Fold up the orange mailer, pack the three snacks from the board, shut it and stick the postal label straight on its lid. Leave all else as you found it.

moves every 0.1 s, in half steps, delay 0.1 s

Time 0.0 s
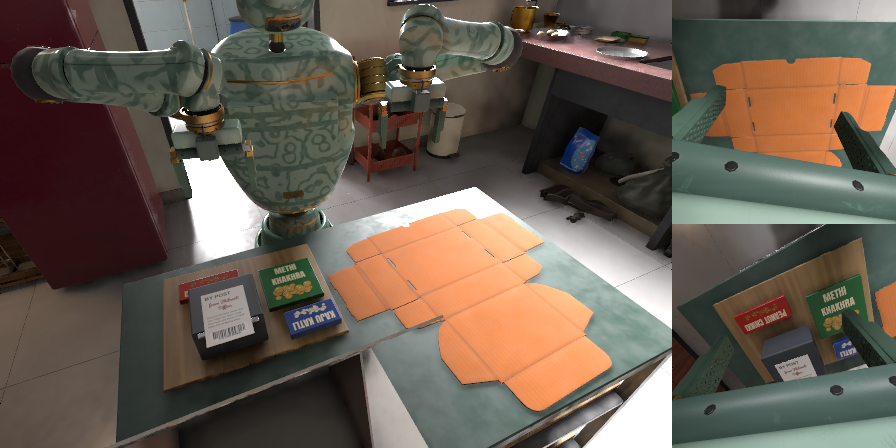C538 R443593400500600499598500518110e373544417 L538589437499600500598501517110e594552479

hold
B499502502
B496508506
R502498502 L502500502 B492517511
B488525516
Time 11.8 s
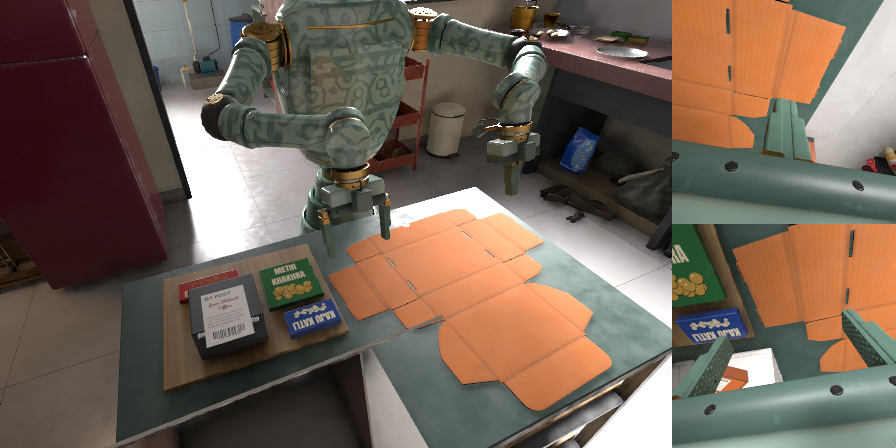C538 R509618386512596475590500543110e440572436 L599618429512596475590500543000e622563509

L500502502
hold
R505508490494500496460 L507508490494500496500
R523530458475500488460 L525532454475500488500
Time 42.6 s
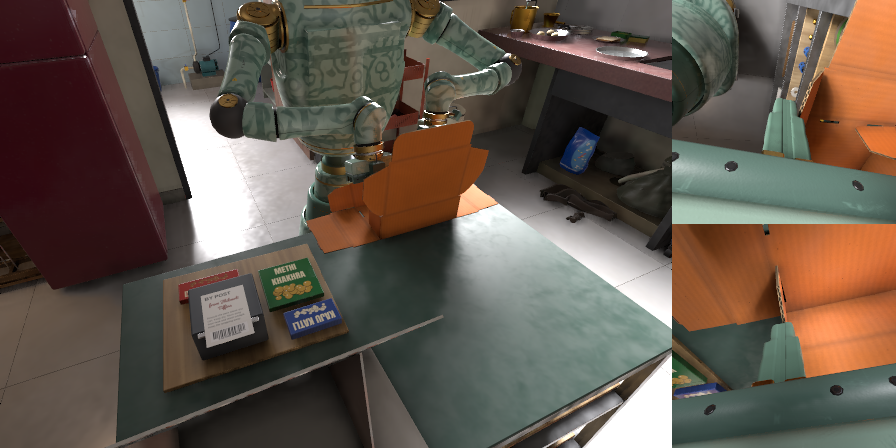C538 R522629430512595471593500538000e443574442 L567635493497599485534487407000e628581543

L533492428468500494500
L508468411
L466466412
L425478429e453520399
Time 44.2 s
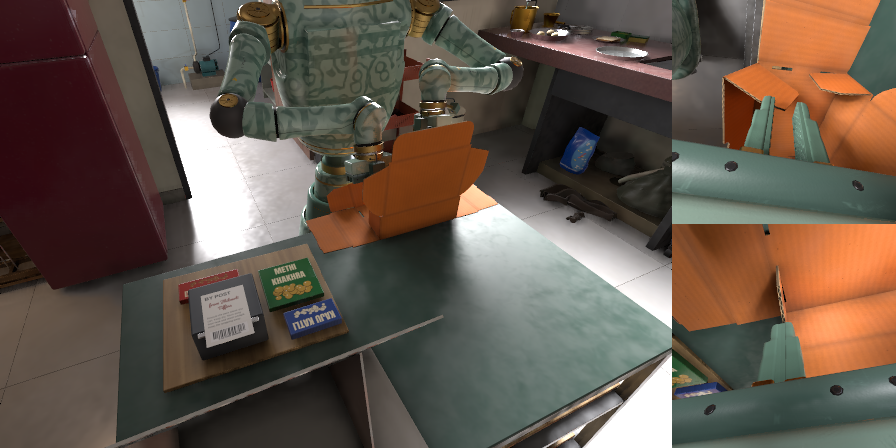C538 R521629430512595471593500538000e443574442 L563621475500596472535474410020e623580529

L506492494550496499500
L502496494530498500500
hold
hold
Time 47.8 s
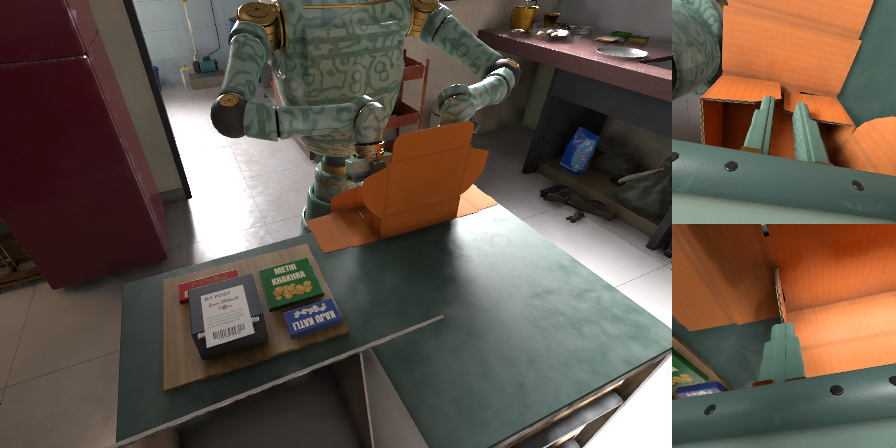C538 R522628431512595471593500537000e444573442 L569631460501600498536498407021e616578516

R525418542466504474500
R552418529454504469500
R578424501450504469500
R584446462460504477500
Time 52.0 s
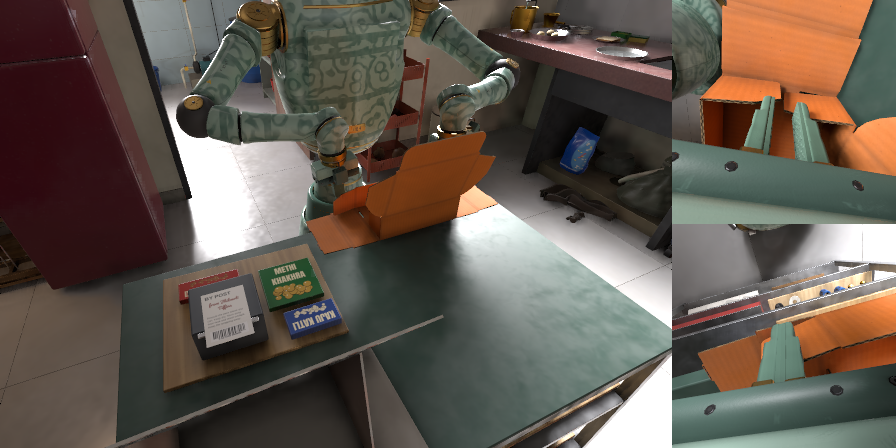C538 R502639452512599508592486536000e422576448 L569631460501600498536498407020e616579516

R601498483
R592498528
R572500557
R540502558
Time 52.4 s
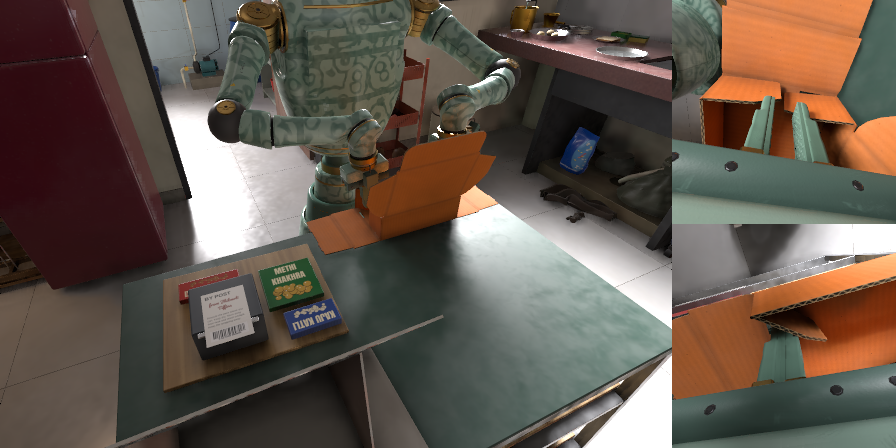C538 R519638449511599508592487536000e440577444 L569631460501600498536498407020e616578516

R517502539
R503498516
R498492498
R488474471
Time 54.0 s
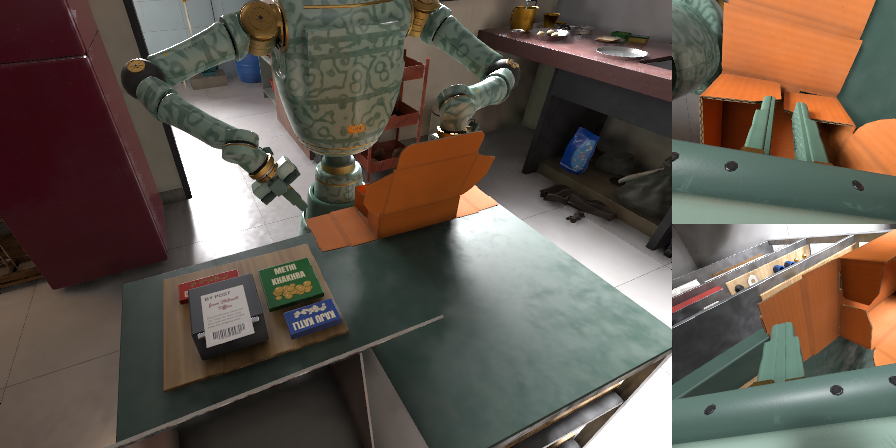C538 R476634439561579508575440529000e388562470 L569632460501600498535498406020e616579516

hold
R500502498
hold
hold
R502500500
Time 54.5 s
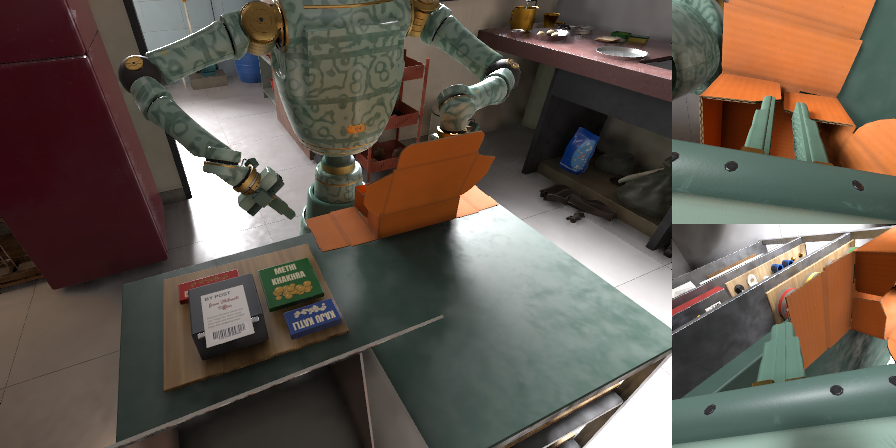C538 R470637438565576508572436528000e385561473 L569632460501600498535498406020e615579516

hold
R508526503
R519572511496500504500
R531594518
R539584517 L502524502
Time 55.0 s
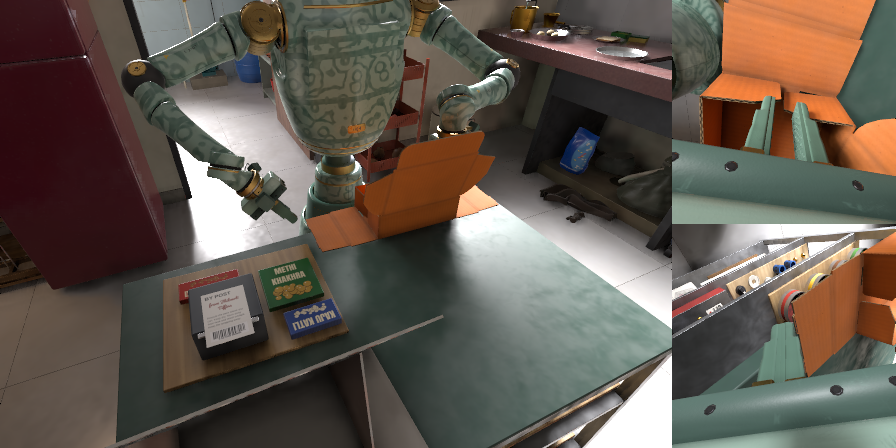C538 R472644439564577508572437528000e387565472 L569632460501600498535497406019e615579516

R537554516
R533516512500500500500
R527480508504500494500
R520454505509500483500
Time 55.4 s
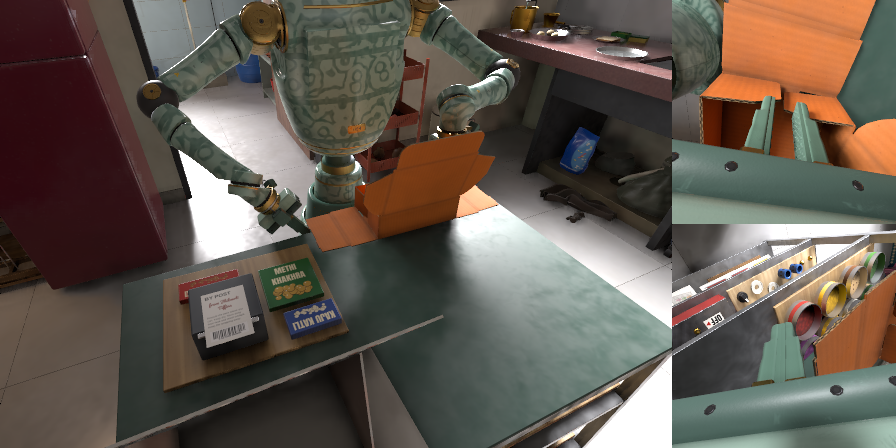C538 R479656442563577507573438529000e392574470 L569632460501600498535498406020e615579516

R522436505512498475500
R531422510516496471500
R543414511514496475500
R555412510509498483500
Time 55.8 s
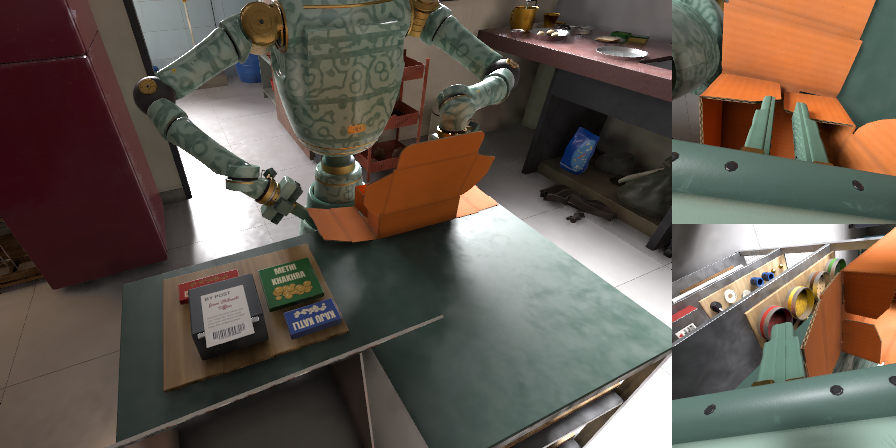C538 R484643444574566514562425524000e390572471 L569632460501600498535497406020e615579516

R562420504498500500500
R570436497487502521500e525478456
R575448489480506533540e546486441
R575462481476510538540
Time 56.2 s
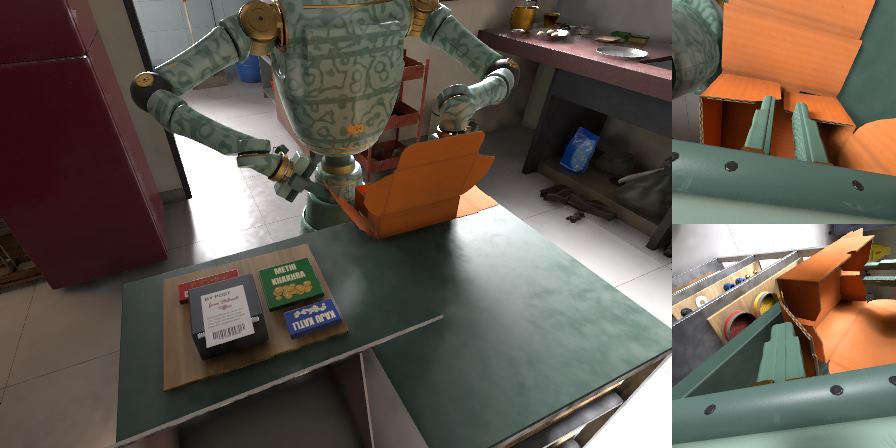C538 R496627446574566514562425525000e393568466 L569632460501600498536497407020e615579516

R573480477474512536540
R569502475470514528537
R561520480469514520507
R555528486467514514500
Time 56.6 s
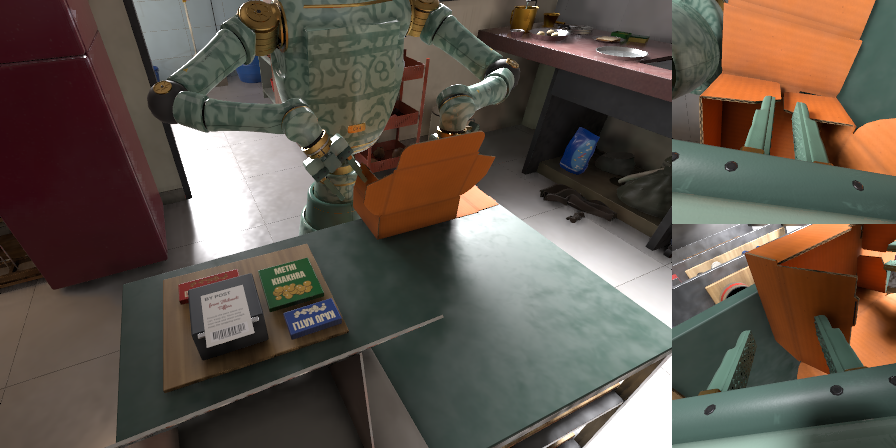C538 R509622443558582498578446531060e408571454 L569632460501600498536497407020e615578516

R547534489463514514496
R539534485457514521500
R525536480454512527493
R512538475450508533500
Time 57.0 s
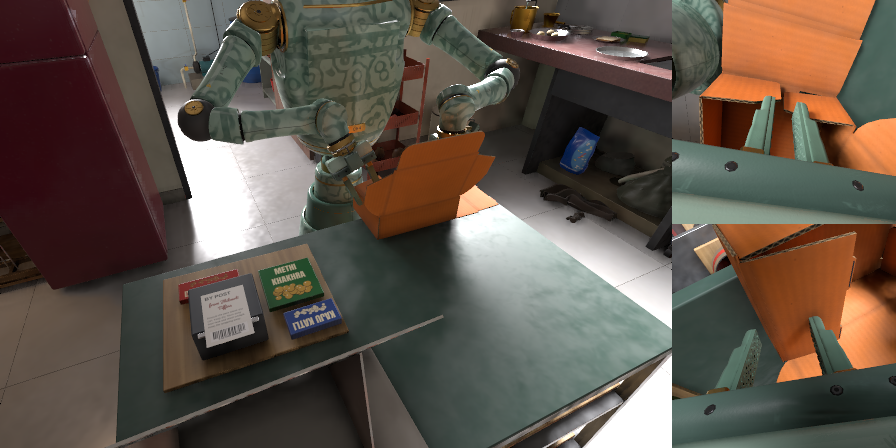C538 R520627440545583467588467535050e424580450 L569632460501600497536497407020e615578516

R502542474452506539489
R496540472459504543500e572532505
R494536476469500542468e560524504
R489524481480500537500e544516505
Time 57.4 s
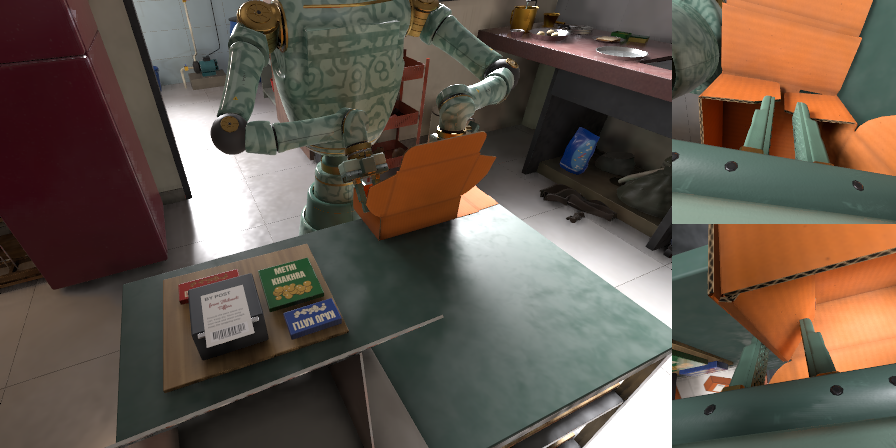C538 R522634435522575438593502536033e440588450 L569631460501600497536497407020e615579516

R491520493490500533500
R489522489494502530500 L502522504
R487522489498504524500
R489522489503504510500 L502524502
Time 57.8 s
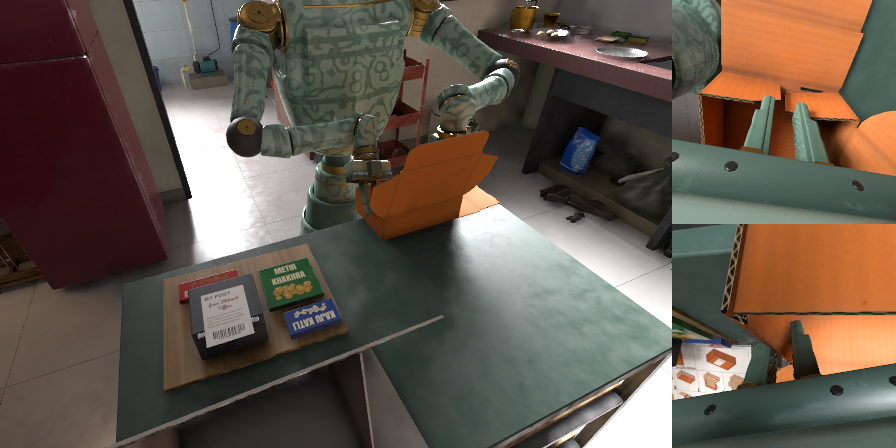C538 R521634433509571430590524536016e447590451 L569632460501600497536497407020e615579516

R489522489506504496500
R491520491509504485500
R491520491509504481500
R491518491509502481500e466490496
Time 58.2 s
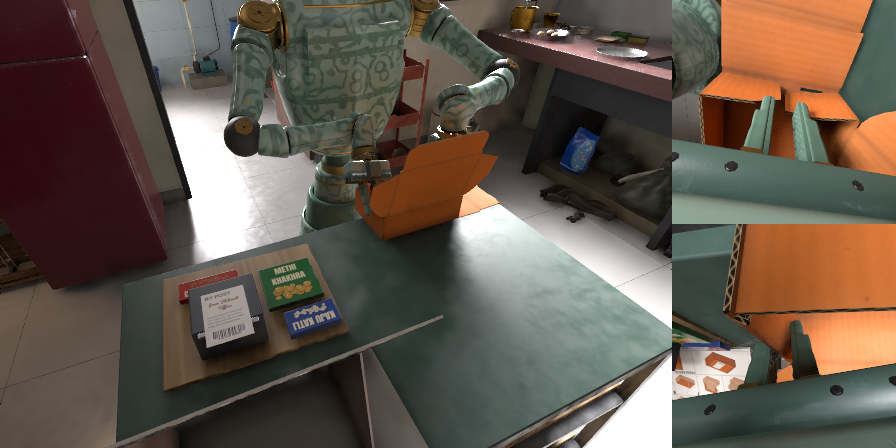C538 R521634433512572431591520537014e444590451 L569632460501600498536497407020e615579516

R491516491507504484500e472490498
R491516491504504494500
hold
hold
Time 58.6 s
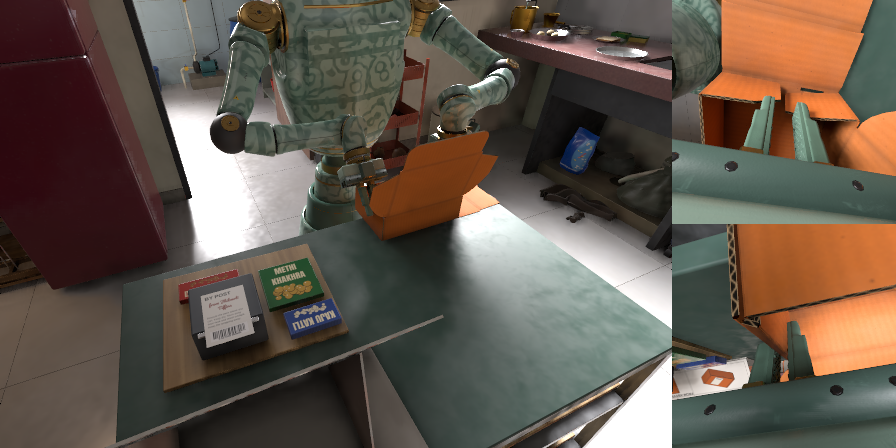C538 R521635434526573436593501538009e438587450 L569632460501600498536498407020e615579516

R487518489498504506507
R483520487
R483524487
R487522491
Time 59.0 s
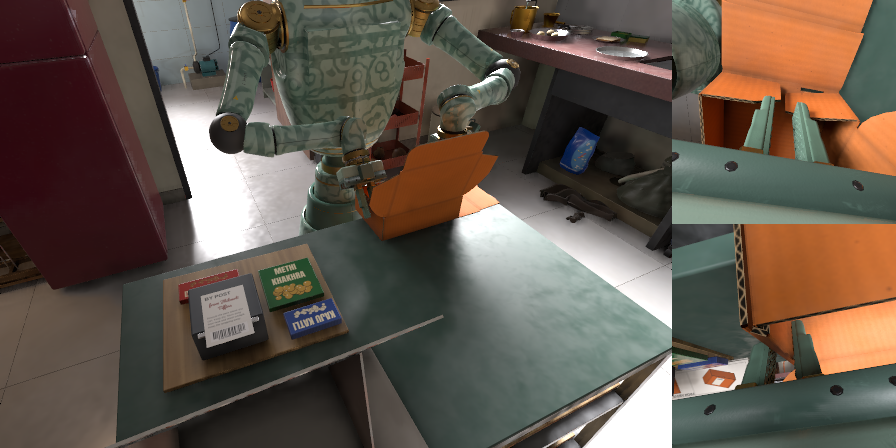C538 R520636433525572436593502538017e437587450 L569632460501600498536498407020e615579516

R488526493
R488526493
R488526493
R488524493
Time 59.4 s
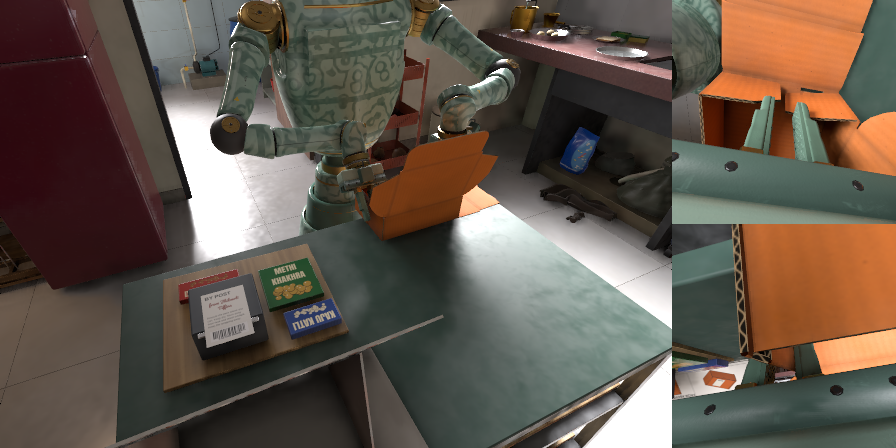C538 R521638433525572435593502537017e437588450 L569632460500600498536498407020e615579516

R488522495
hold
R488516495
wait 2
R488520495
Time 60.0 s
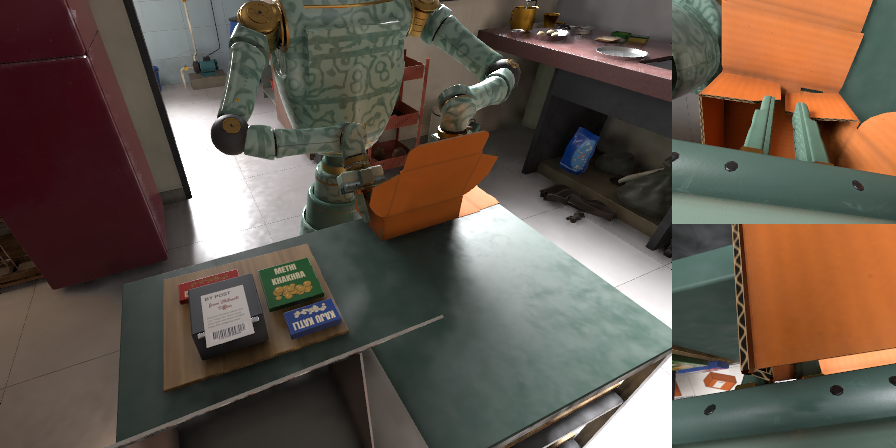C538 R520639433524572435593502537017e437589451 L569632460500600498536498407020e615578516

R488526495
R488530495
R488534495
R486534495
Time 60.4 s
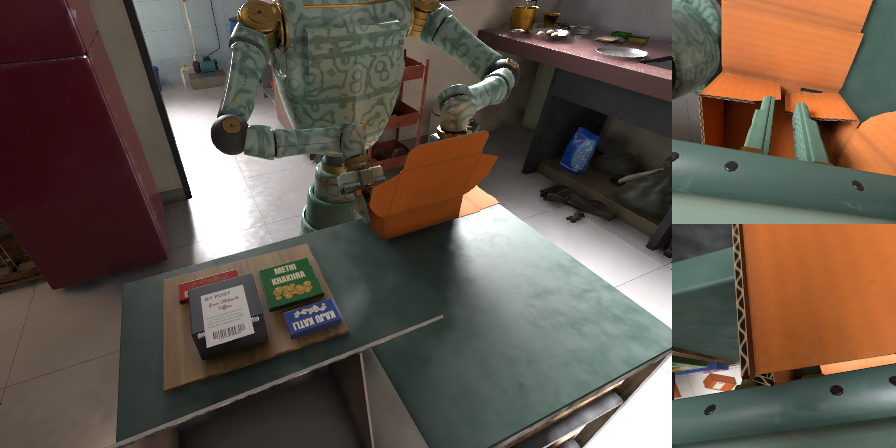C538 R521639433525572435593502537017e437589451 L569632460501600498536498407020e615579516

R486534493
hold
R488532493
R488532493
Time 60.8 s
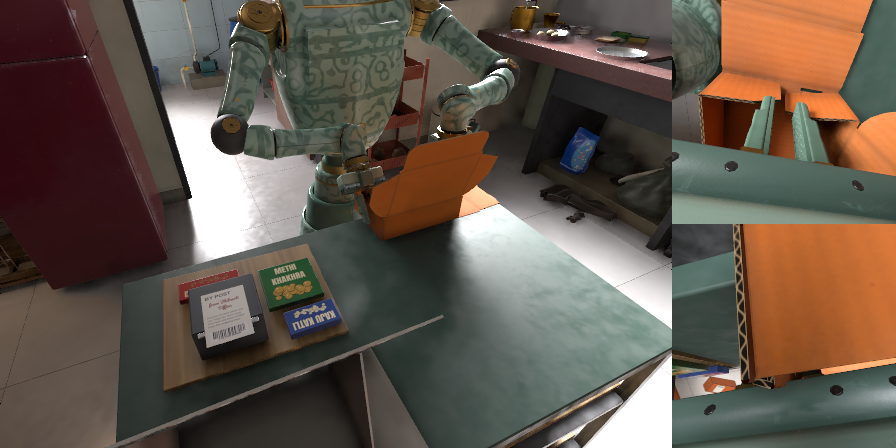C538 R520640433524574437593502537017e437589451 L569632460501600498536498407020e615579516

hold
hold
R493508492493502516529
R487512491488504531500
R489508489482504535500
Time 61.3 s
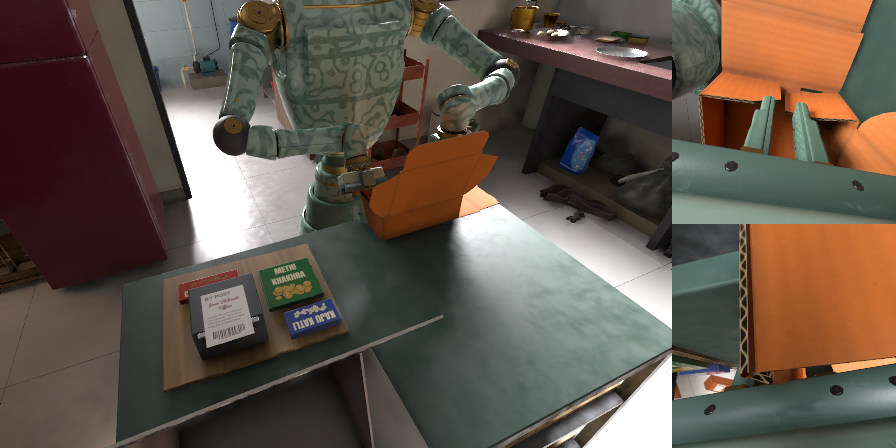C538 R520640433521575437593505537029e439589451 L569632460501600498536498407020e615579516

R491504491484504535500e547518509
R495498492486504535500e549516509
R495494492488504533460e543516513
R494494494491504523460e527512512
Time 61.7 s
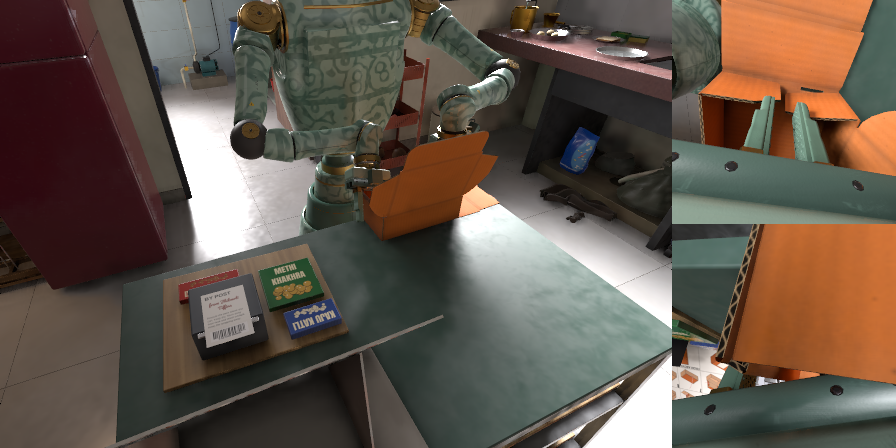C538 R519639432500571429588533534047e448592452 L569632460501600498536498407020e615579516

R494500494495504510460
R491506493498502504490
R491508493500502504490
R491508493502504494490
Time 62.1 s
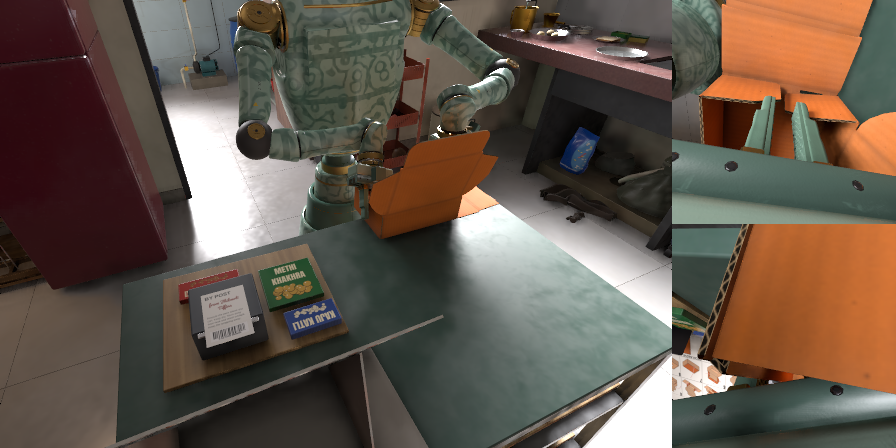C538 R519637432498570428587537534026e451593453 L569632460501600498535497406019e615578516

R491508493503504484490
R493508492505504478490
R493506492504504476490
R493504492506504474491
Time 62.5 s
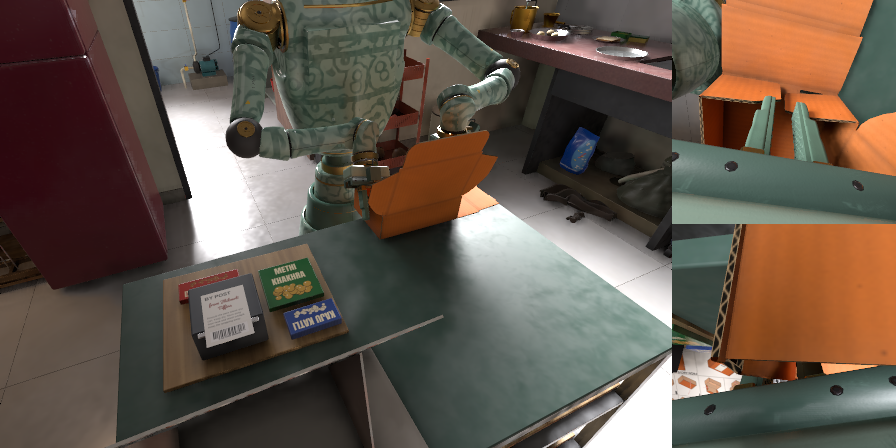C538 R520637432508572431591523536019e445591452 L569632460501600498535497406019e615578516

R493504492504504476492
R491504493501504486493
R489504491498504498495
Re502498498
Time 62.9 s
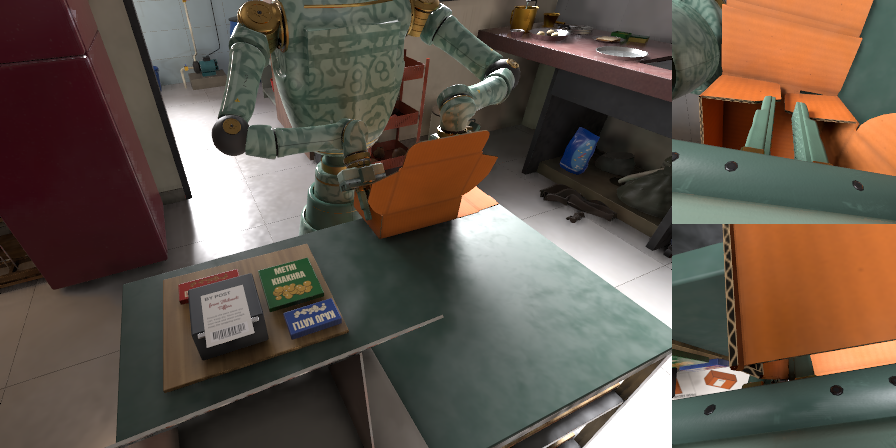C538 R520637433523573435593503537009e438589451 L569632460501600497535497406019e615579516

L502524504
hold
R489504491496504504510
R487506489496504504508
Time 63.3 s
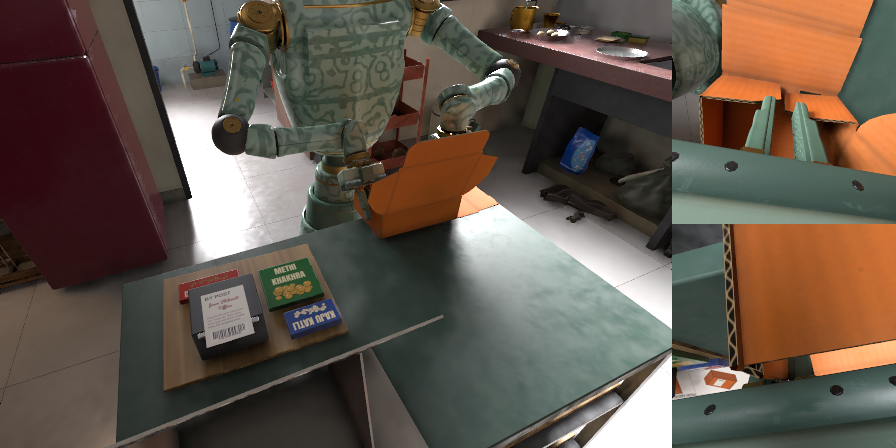C538 R520637433523573435593503537009e438588451 L569632460501600497535497406019e615579516

R485510489
R492512495
R492514495
R492516495
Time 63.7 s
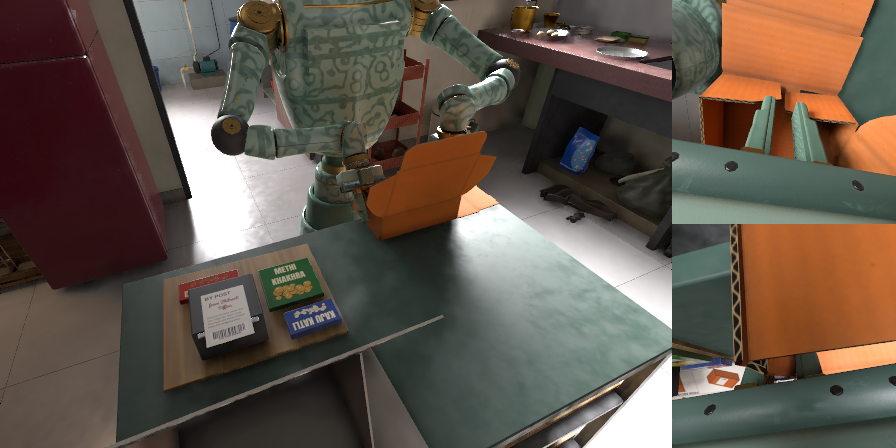C538 R519638432522572434593504536018e438589451 L569632460501600497535497406019e615579516

R492520495
R492524495
R492526495
hold
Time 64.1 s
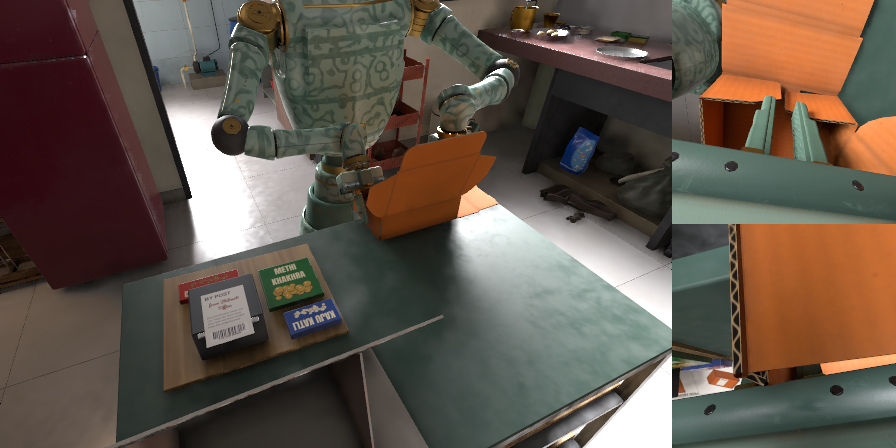C538 R519639432522572434593504536018e438589451 L569632460501600497535497407019e615579516

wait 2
R492522495
R492526495
R492530495
R491532493
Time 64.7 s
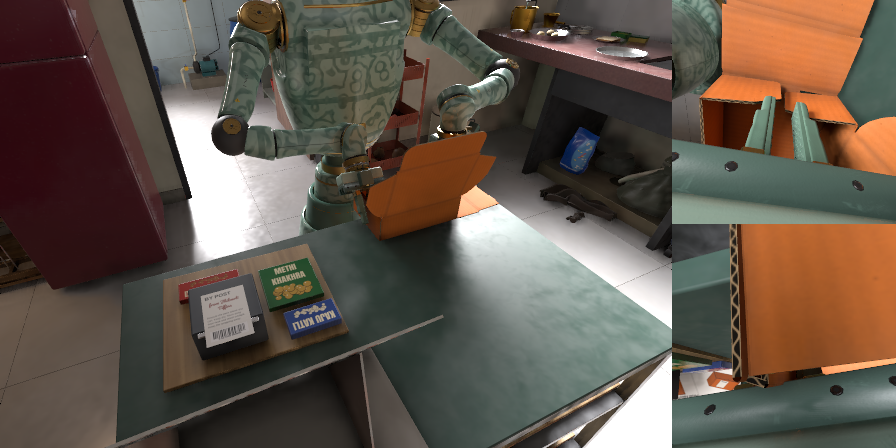C538 R519640432522573435593504536018e438589451 L569632460501600497535497407019e615579516

hold
R491532493
hold
R491532493
hold
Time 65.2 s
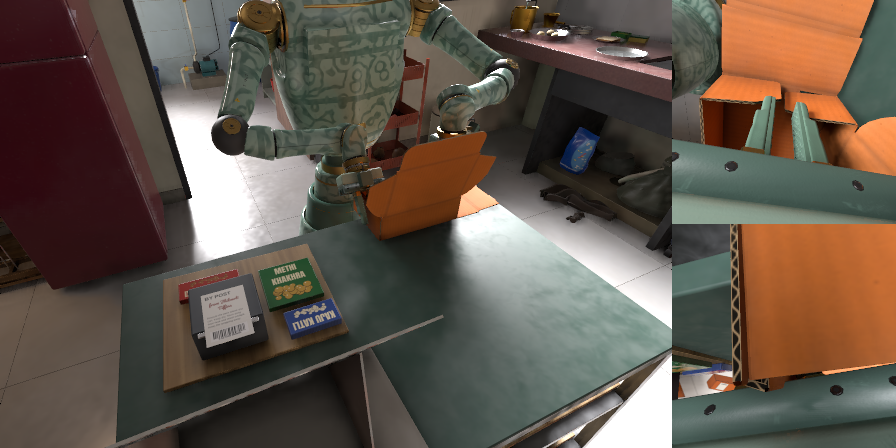C538 R519640432522574436593504536018e438589451 L569632460501600497535497407019e615579516

hold
R495508492493502514529
R491512491488504527500
R493508490482502533500
R493504492484502535500e545518509
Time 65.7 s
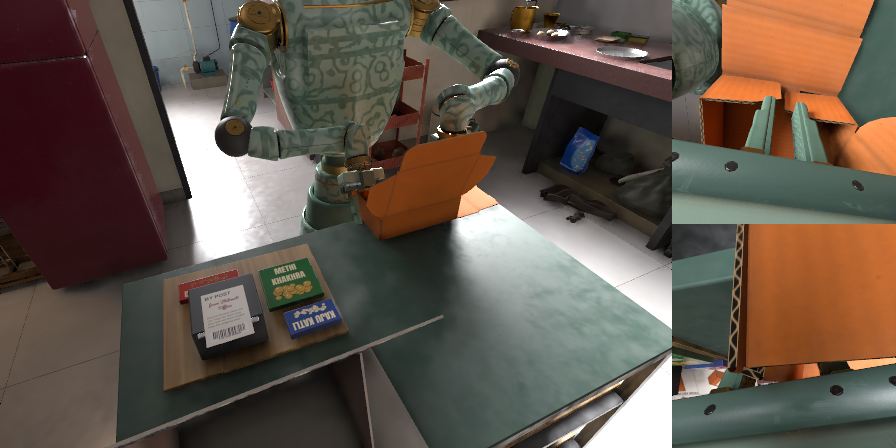C538 R518640432515574434593513535047e440590452 L569632460501600497535497407019e615579516

R498498494486504533500e545516509
R498492494488504529460
R496492496493502520460
R496498496497502510460
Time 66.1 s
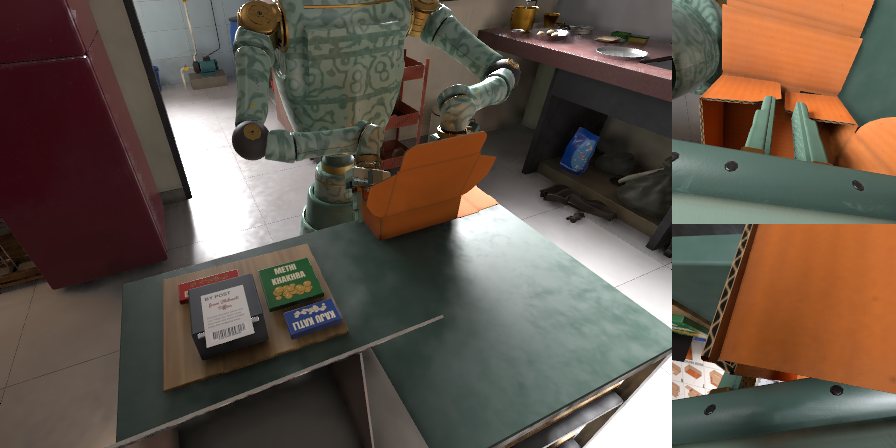C538 R518638431498569428587536532047e449593453 L569632460501600498535497407019e615579516

R494504494498502504490
R493508492498502502490
R495506492501502492490
R496506494503504482490
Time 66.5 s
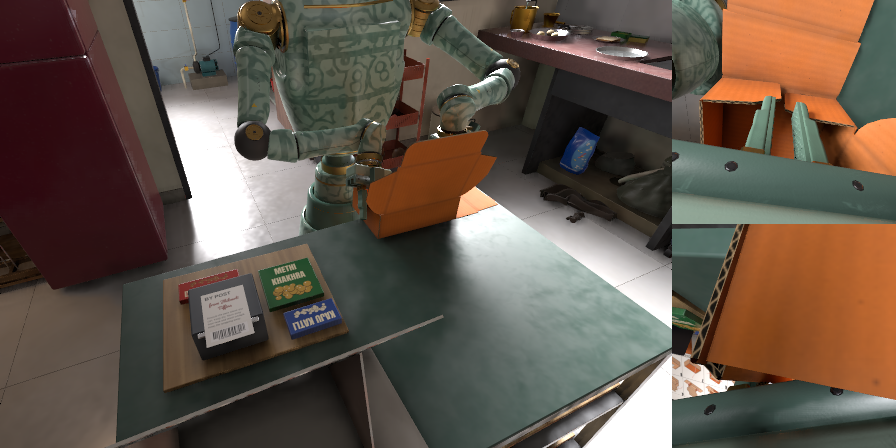C538 R518637432498569428587537533026e449593453 L569632460501600497535497406019e615579516

R496504494505504478490
R496504494504502476490
R496502494504502474491e462484494
R496502494504502474492
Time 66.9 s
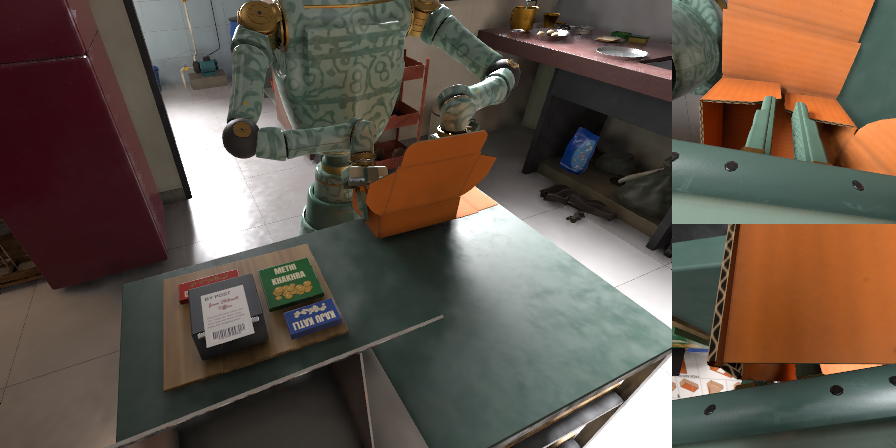C538 R519637432512573432592518535016e442591452 L569632460501600497535497406019e615579516

R495502492501502484494
R493502492498502496495
hold
hold
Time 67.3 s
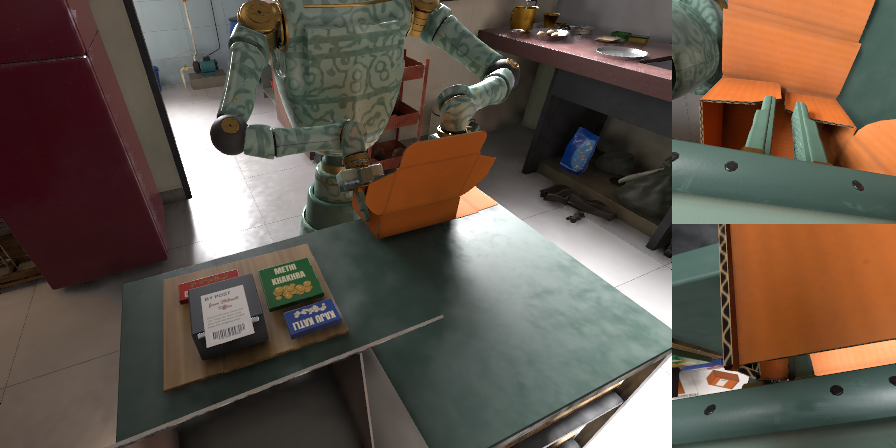C538 R519637432522573435593503536009e437589451 L569632460501600497535497406019e615578516

R489504491496504502508
R485508489
R490512495
R494514494
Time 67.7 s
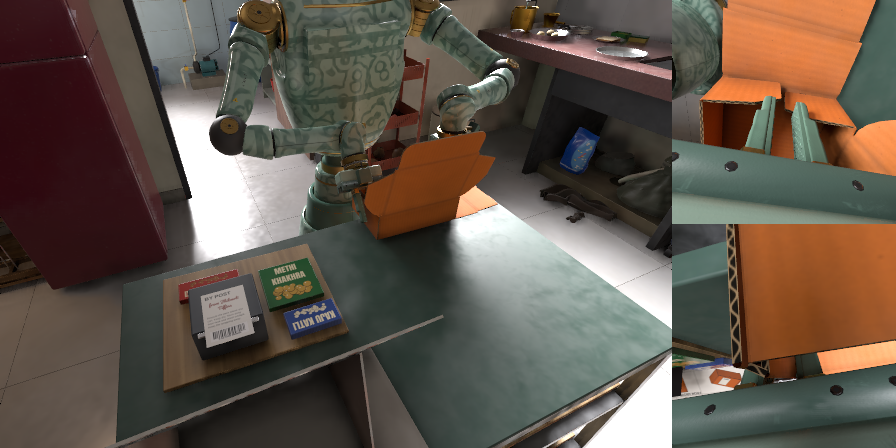C538 R518638431522572434594504535018e437589451 L569632460501600497535497406019e615578516

R494516494
R494518494
R494522494
R494524494
